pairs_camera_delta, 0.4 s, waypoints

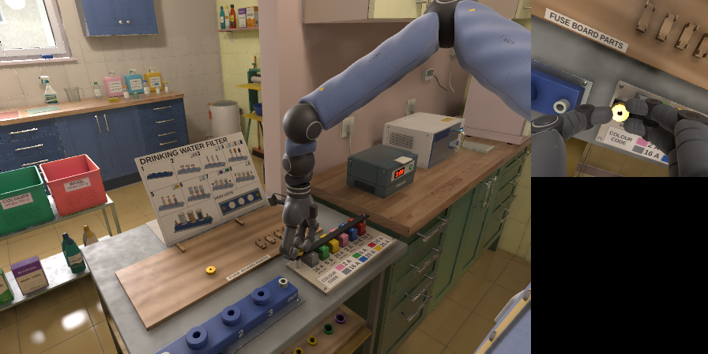R 89 202 859, 4 91 41, 53 -37 76, 15, tips 0 -21 159, 15 17 161, -15 17 160. Base. Camera 596, -4 -91 -41

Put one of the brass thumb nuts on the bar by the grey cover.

position x=+1 y=+0 z=+1 rotation rx=+1.7 ry=+40.3 rz=+17.8 grip=-15 thumb thumb_x=+0 thumb_y=+10 thumb_z=-5 index index_x=+0 index_y=-9 index_z=-5 middle middle_x=+0 middle_y=-8 middle_z=-5 | base forward=+0 left=+0 turn_left=+0.0
